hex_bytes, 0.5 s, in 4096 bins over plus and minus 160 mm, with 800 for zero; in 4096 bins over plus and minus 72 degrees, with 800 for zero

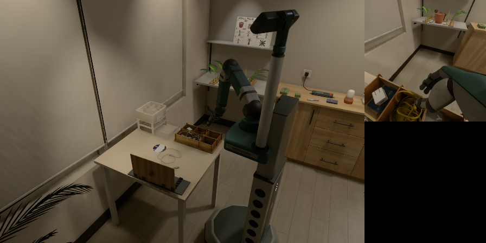R 202 1033 1711, -57 82 3, 46 29 84, 21, tips 15 29 124, 24 65 126, 6 65 125. Base. Camera 1151, 0 51 86, 100 0 0

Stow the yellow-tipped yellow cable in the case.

8027F490D8127F87E5C90800800800800800800800800800800800800
